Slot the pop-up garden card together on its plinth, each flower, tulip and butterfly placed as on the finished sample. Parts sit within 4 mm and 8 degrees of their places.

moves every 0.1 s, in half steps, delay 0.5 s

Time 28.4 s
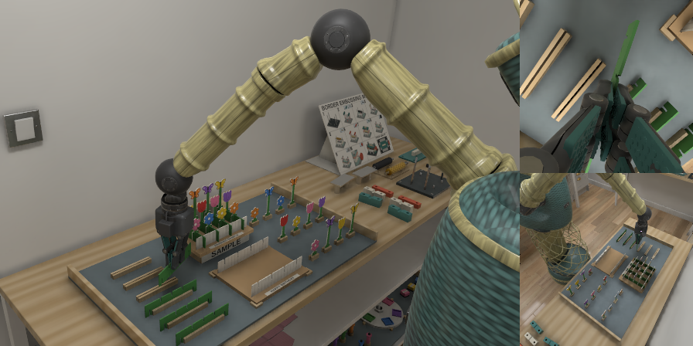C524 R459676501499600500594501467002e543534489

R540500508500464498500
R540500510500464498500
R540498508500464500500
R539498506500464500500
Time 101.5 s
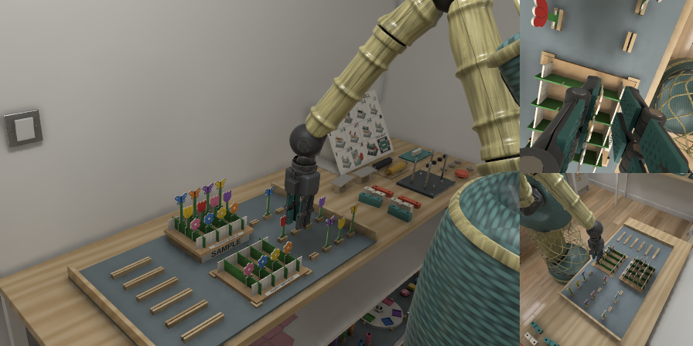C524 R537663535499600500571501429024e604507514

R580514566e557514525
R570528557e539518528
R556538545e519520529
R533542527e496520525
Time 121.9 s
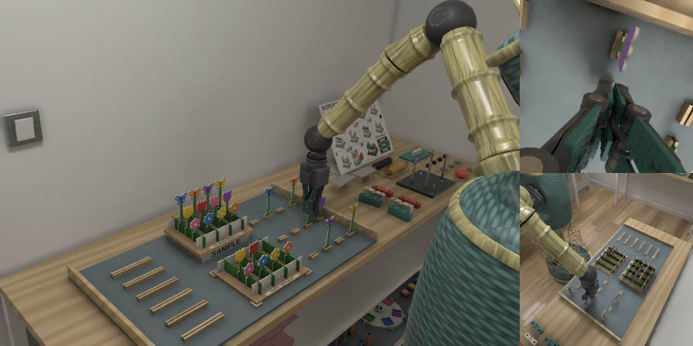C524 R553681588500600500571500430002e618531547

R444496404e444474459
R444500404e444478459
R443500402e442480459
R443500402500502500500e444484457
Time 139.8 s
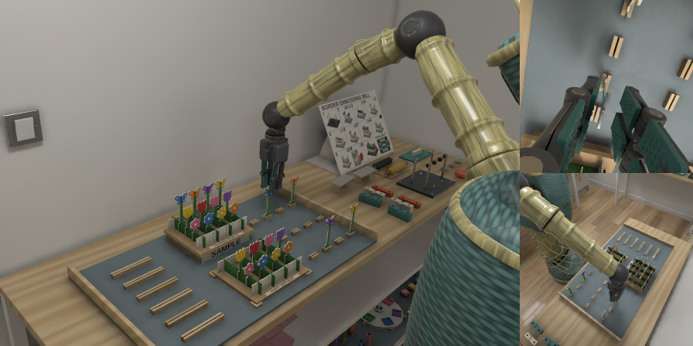C524 R521670600500600500571500429022e601539548

R500500498
hold
hold
hold
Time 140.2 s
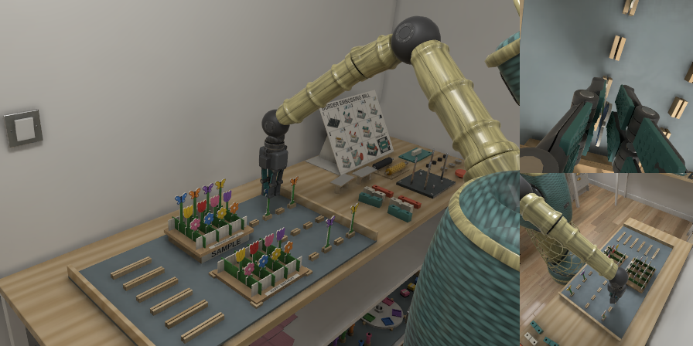C524 R521675600500600500571500429014e600542550

hold
R500470498
R497442494
R490432467
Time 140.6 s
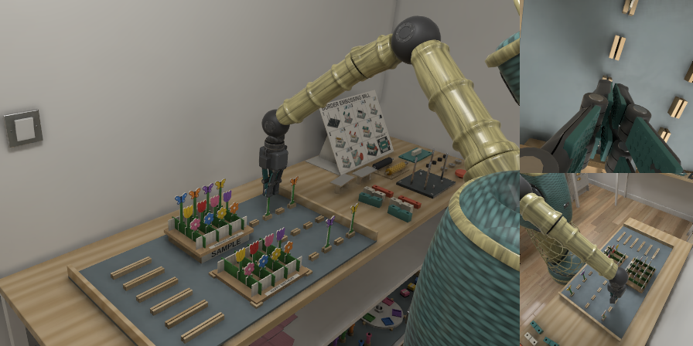C524 R521675600500600500571500430002e600542550

R481440436e504452463
R474458417e495454458
R470474408e485460456
R470486404e479464457
R469492400e474466456
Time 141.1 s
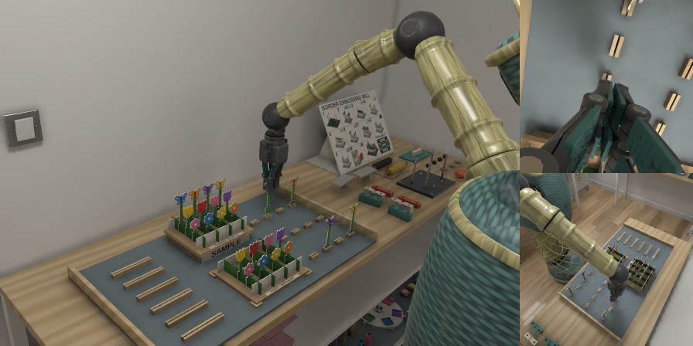C524 R520667599499600500571500429002e602538548

R471496399e472470456
R469498400e470472456
R470498402e470474454
R471500401e468478453
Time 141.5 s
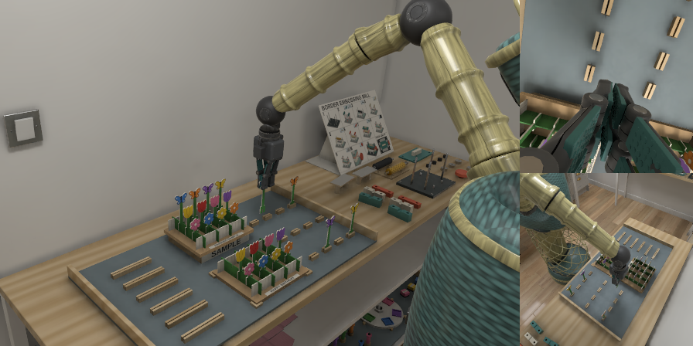C524 R515659581500600500571500430002e600528539

R471500401e468480453
R469498400e466480451
R469498400e466482451
R470500402e465484449
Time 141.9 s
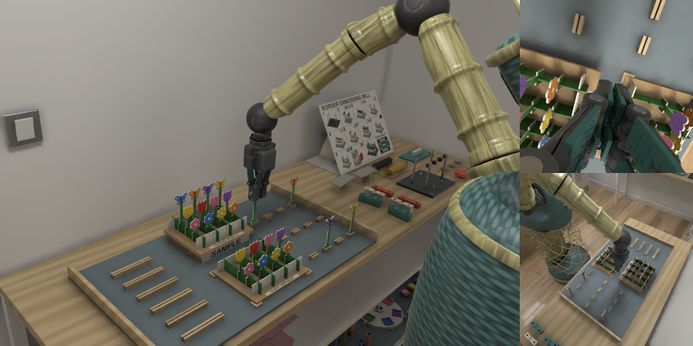C524 R509658562500600500571500429002e594521529

R473502409e468488453
R477504421500500500500e471492460
R483514446
R491520471
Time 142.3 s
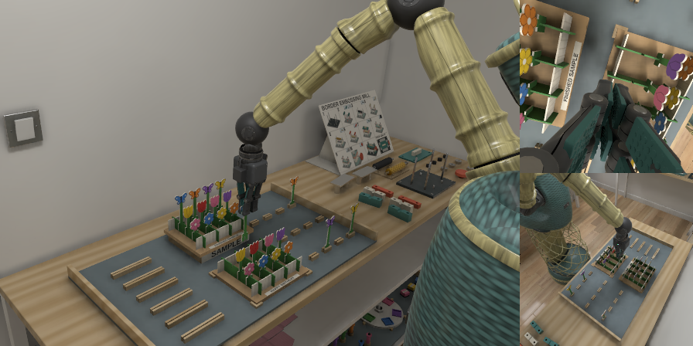C524 R502658538500600500571500429002e586517518

R496516488
hold
hold
hold
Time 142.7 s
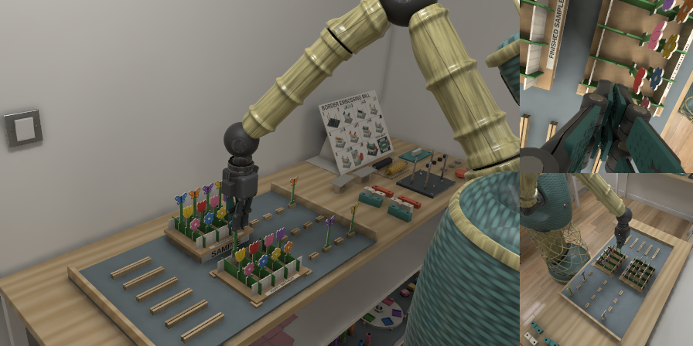C524 R496659519500600501571501430002e578514507

R500500500
R500504500
R500506500
R500508498
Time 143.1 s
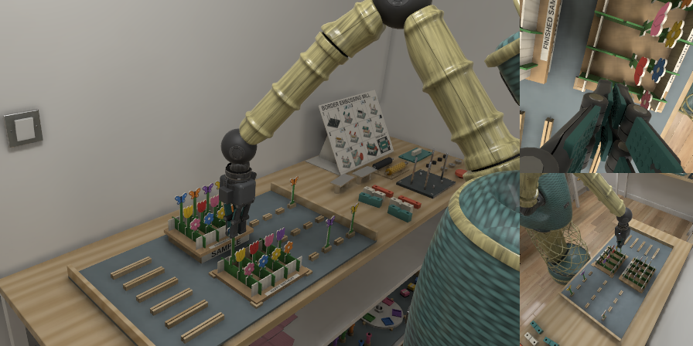C524 R495662517500600500571500429002e575515505

R500510498
R500512500
R500512500
R502512500
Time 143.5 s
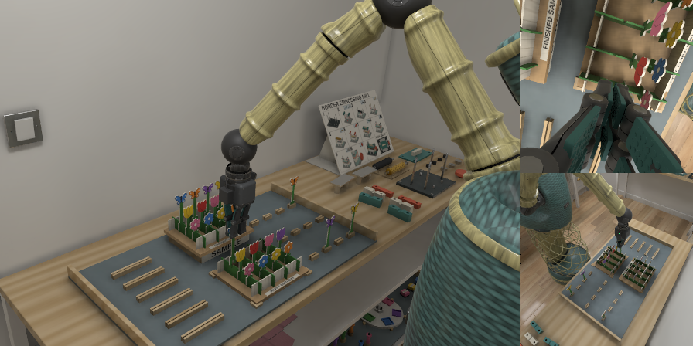C524 R495662517500600500571500429002e575515505

R502512500
R500512498
R500510498
R500510500
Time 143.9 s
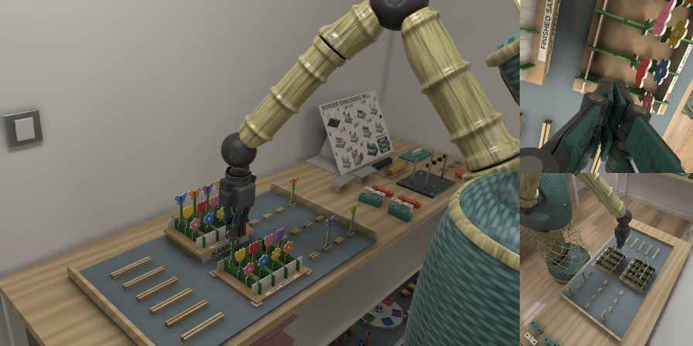C524 R495664517500600500571500429002e574516505

R500508500
R500506500
hold
hold
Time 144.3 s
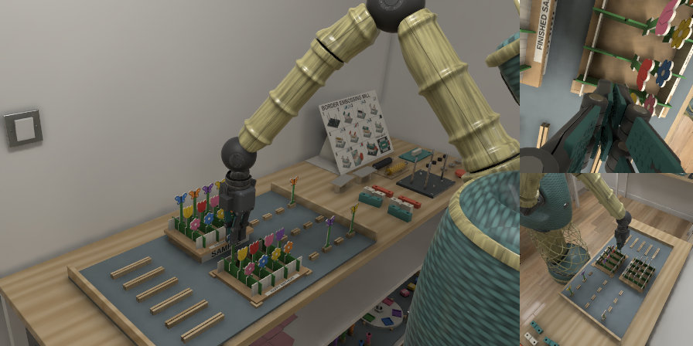C524 R495667517500600500571500430002e572517505

R500498500500500500510
R500500500500500500508
R500500500
hold
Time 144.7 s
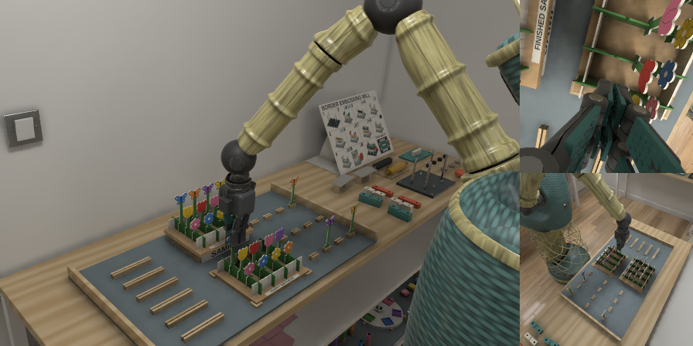C524 R495669517500600500571500430002e571518505

hold
hold
hold
hold
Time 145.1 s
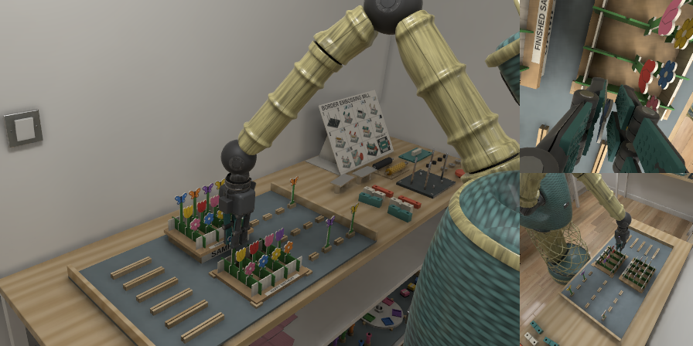C524 R495669517500600500571500430014e571518506

hold
hold
hold
hold
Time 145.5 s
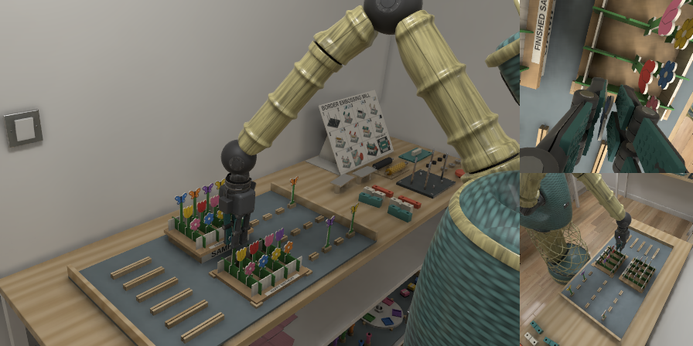C524 R495669517500600500571500430014e571518506

hold
hold
hold
hold
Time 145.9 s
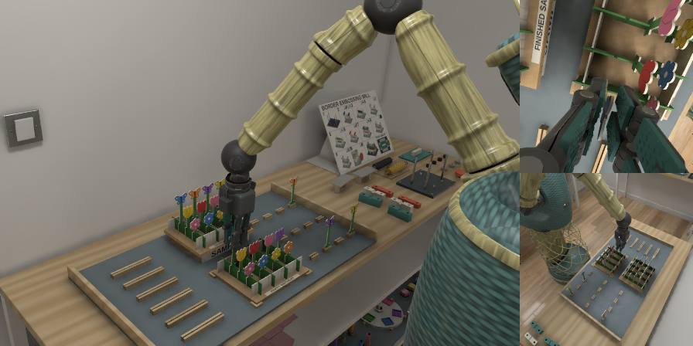C524 R495669517500600500571500430014e571518506

hold
R500470500e523486502
R500438502500500500510e542472499
R506414509e556464497
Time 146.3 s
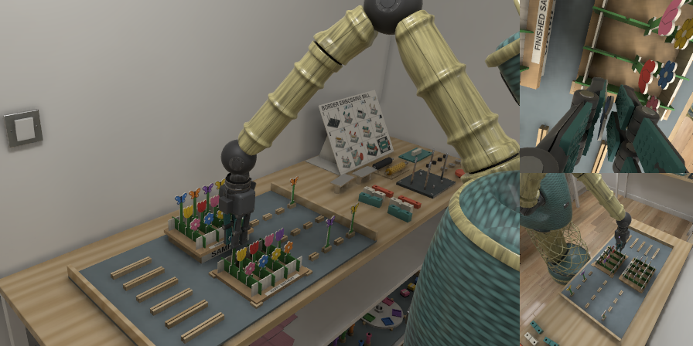C524 R495669517500600500571500430014e571518506

R512412522e561466502
R523438553e559480523
R536474583e552498542
R543494598e547508553
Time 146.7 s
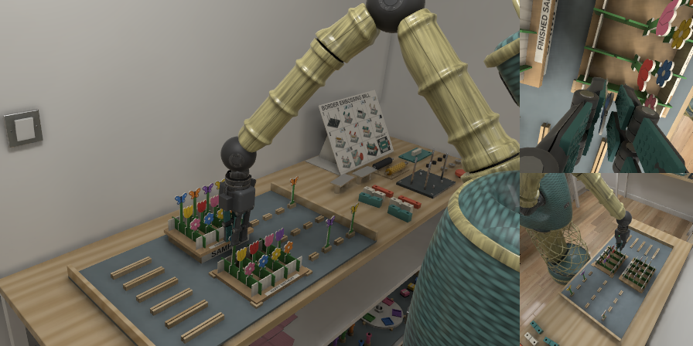C524 R495665517500600500571500429014e572517506

R543500602500500500500e545512553
R545500598e543514552
R544500596e542516548
R543500598e542518546
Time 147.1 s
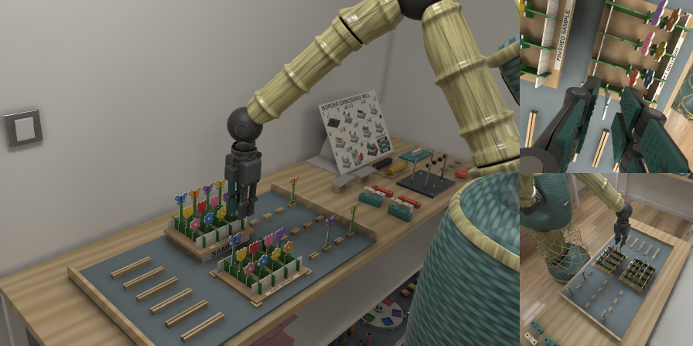C524 R499649525500600500571500430024e585510507

R545500600e542520546
R545500598e542520544
R544500596e539522542
R542500596e537524540
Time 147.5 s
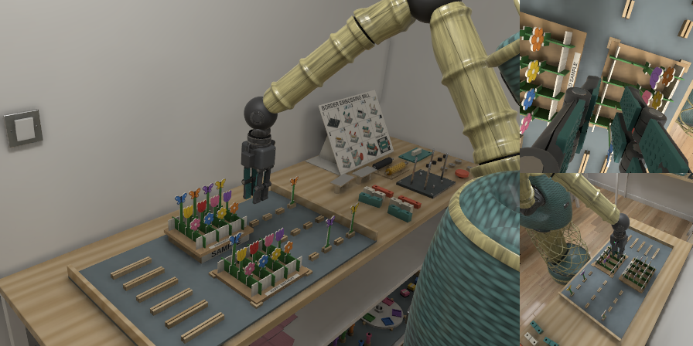C524 R508649547499600500571500430024e595513519

R543500598e535526539
R545504598e533528539
R545506598e531530539
R542508594e529532538
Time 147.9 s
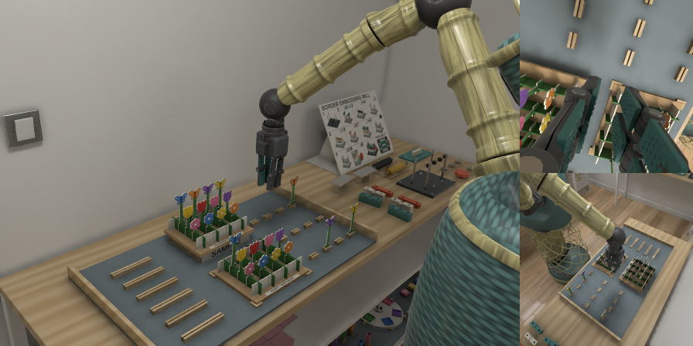C524 R518649568499600500571500430024e605517529

R542512594e525536538
R542520594e523540539
R541528590e517544540
R535538579e510546537
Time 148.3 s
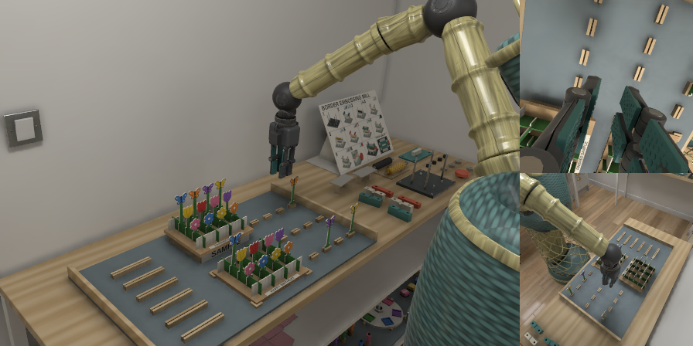C524 R527650587499600500571500430024e613523539

R529548562
R516550536
R506544513
R500524500
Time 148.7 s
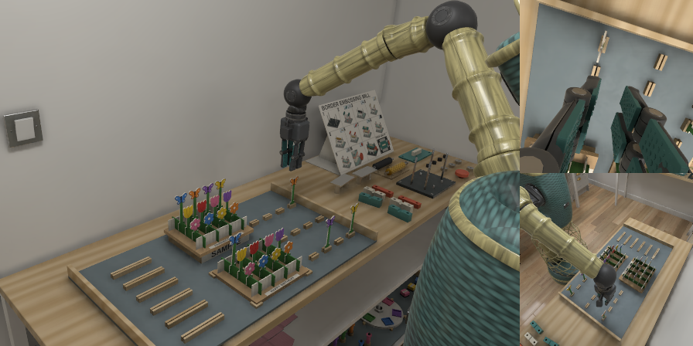C524 R537654610500600500571500430024e619532548

hold
hold
hold
R498520498
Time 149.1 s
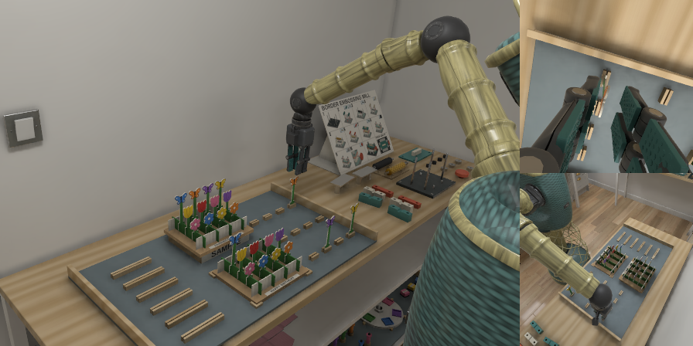C524 R543664622500600499571500430024e620541555

R498540498500500500490
R500546498e494522513
R500534498
R502518498
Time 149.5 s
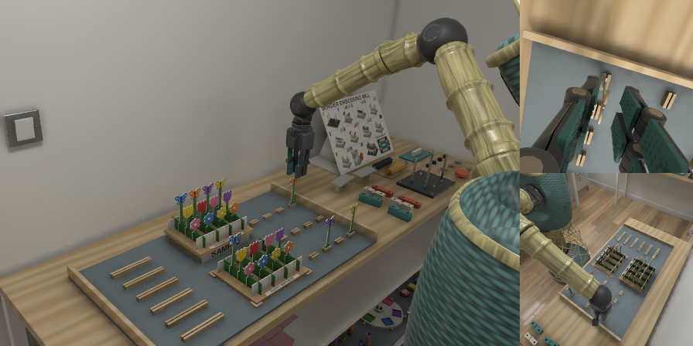C524 R543666622500600500571500430024e619542555

hold
hold
R500498498500500500486
hold
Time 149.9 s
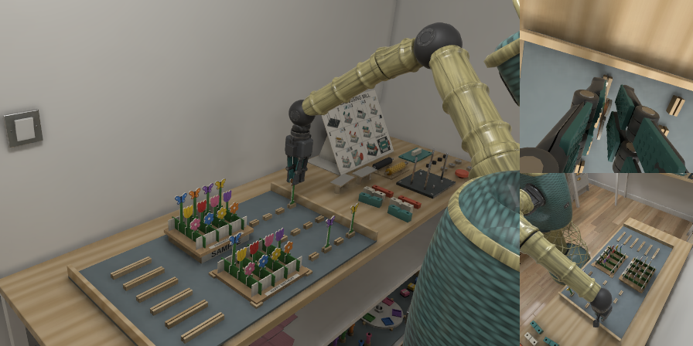C524 R542674622500600500571500430014e617545557

hold
hold
hold
hold
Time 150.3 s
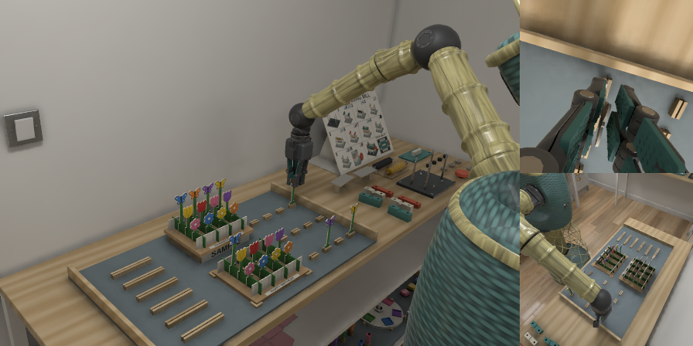C524 R543675622500600500571500430014e617547558

hold
R500468498
R497438494
R487424468e514456473
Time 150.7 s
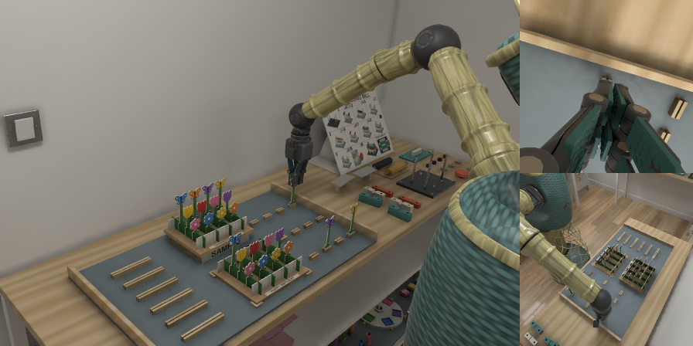C524 R543675622500600500571500430002e617547558

R477434437e508448464
R468456416e491448461
R462476405e481454461
R459492399e473460462
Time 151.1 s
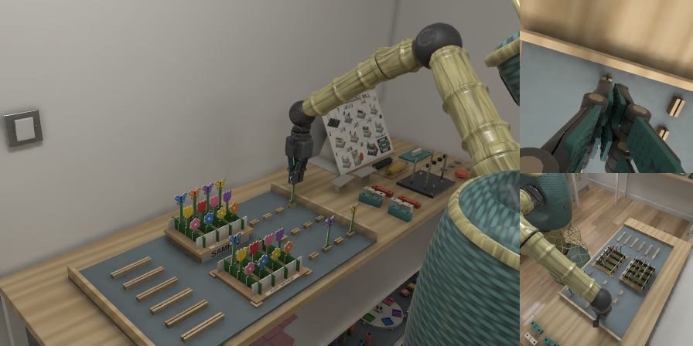C524 R543673622500600500571500430002e617545557

R459498397e471464462
R459498397e469468462
R459498397e467468461
R461498399e465470459
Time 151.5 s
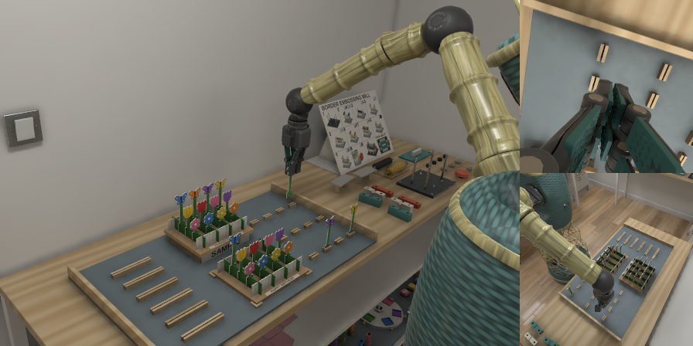C524 R537659608500600500571501430002e618535550

R461500399e463472460
R459500397e461474458
R459500397e460476456
R459500399e460478456
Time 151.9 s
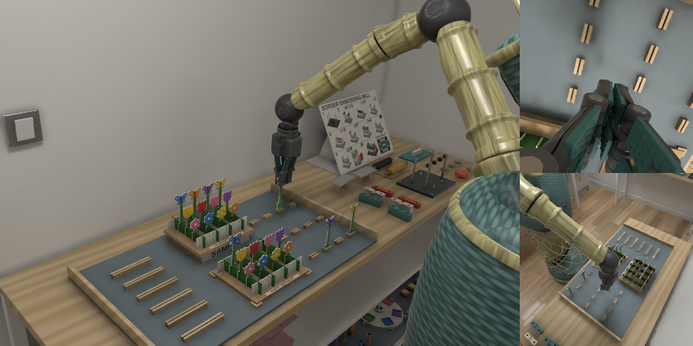C524 R528659586500600500571501430002e612527541

R459498399e460480454
R461498399e460482452
R461500399e457484450
R462502405e458486452
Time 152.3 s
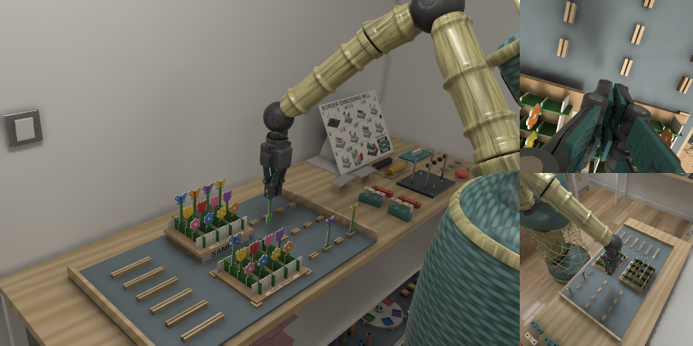C524 R520659567500600500571500430002e603520532

R466504416e461490460
R476514441e469500475
R489520467
R496516487
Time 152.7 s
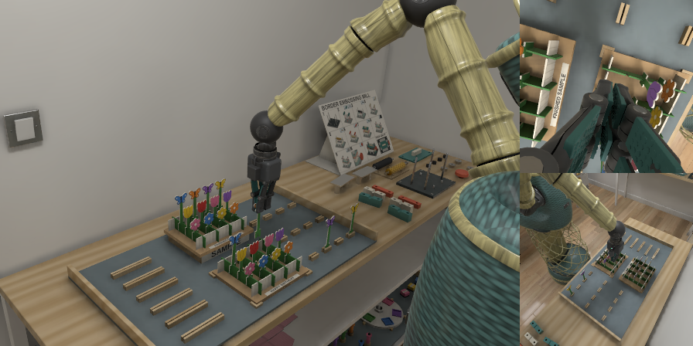C524 R511659542500600500571500430002e593515521

hold
hold
hold
hold
